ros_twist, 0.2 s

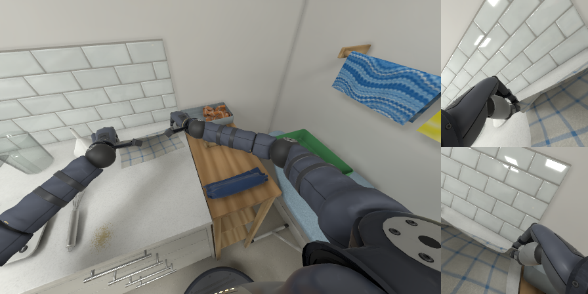R 751 -13 981, 48 34 -81, 84 11 54, 0, tips 12 43 124, 17 52 126, 7 45 63, -10 43 56, -22 41 51. L 721 223 986, 52 13 -84, -84 -11 -53, 0, tips 13 -40 125, 17 -50 125, 6 -45 63, -10 -43 56, -22 -42 51. Base. Head -20 46. Camera 126 -28 1442, 66 -24 -72, -34 -94 0

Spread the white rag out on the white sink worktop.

right_twist: {linear: {x: -0.049, y: -0.011, z: -0.030}, angular: {x: 0.00, y: -0.09, z: -0.02}}
right_gripper: {position: 0.000}
right_thumb: {thumb_x: 0.000, thumb_y: 0.000, thumb_z: 0.000}
right_index: {index_x: 0.000, index_y: 0.000, index_z: 0.000}
right_middle: {middle_x: 0.000, middle_y: 0.000, middle_z: 0.000}
right_ring: {ring_x: 0.000, ring_y: 0.000, ring_z: 0.000}
right_little: {little_x: 0.000, little_y: 0.000, little_z: 0.000}
left_twist: {linear: {x: -0.062, y: -0.010, z: -0.038}, angular: {x: 0.00, y: -0.05, z: 0.01}}
left_gripper: {position: 0.000}
left_thumb: {thumb_x: 0.000, thumb_y: 0.000, thumb_z: 0.000}
left_index: {index_x: 0.000, index_y: 0.000, index_z: 0.000}
left_middle: {middle_x: 0.000, middle_y: 0.000, middle_z: 0.000}
left_ring: {ring_x: 0.000, ring_y: 0.000, ring_z: 0.000}
left_little: {little_x: 0.000, little_y: 0.000, little_z: 0.000}
cmd_vel: {linear: {x: 0.000, y: 0.000}, angular: {z: 0.00}}
head: {pan: 0.00, tilt: 0.00}
